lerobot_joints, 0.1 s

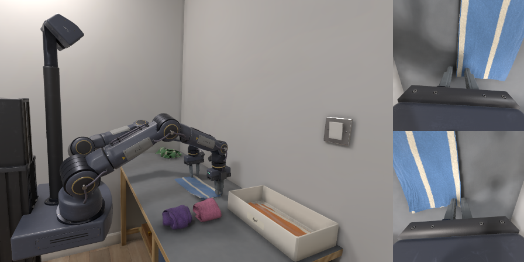R joints -10 64 -7 50 -16 65 -78, 666 -137 782, 8 0 -100, 100 2 8, 12. L joints 11 71 50 52 -70 80 -56, 659 128 782, 8 0 -100, -100 -2 -8, 30. Torso joints 409. Base. Camera 83 -1029 1231, 44 89 -14, 90 -44 4
{"right_j1.pos": -10.4, "right_j2.pos": 64.3, "right_j3.pos": -7.2, "right_j4.pos": 49.6, "right_j5.pos": -15.6, "right_j6.pos": 64.8, "right_j7.pos": -78.0, "right_grip.pos": 11, "left_j1.pos": 10.5, "left_j2.pos": 71.5, "left_j3.pos": 50.2, "left_j4.pos": 52.1, "left_j5.pos": -69.6, "left_j6.pos": 79.6, "left_j7.pos": -56.3, "left_grip.pos": 27, "t1.pos": 408.8, "forward.pos": 0.0, "left.pos": 0.0, "turn_left.pos": 0.0}

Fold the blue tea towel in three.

{"right_j1.pos": -10.3, "right_j2.pos": 64.9, "right_j3.pos": -7.2, "right_j4.pos": 48.2, "right_j5.pos": -15.6, "right_j6.pos": 65.2, "right_j7.pos": -78.2, "right_grip.pos": 41, "left_j1.pos": 9.9, "left_j2.pos": 72.0, "left_j3.pos": 50.0, "left_j4.pos": 50.2, "left_j5.pos": -69.5, "left_j6.pos": 79.9, "left_j7.pos": -57.3, "left_grip.pos": 42, "t1.pos": 408.9, "forward.pos": 0.0, "left.pos": 0.0, "turn_left.pos": 0.0}
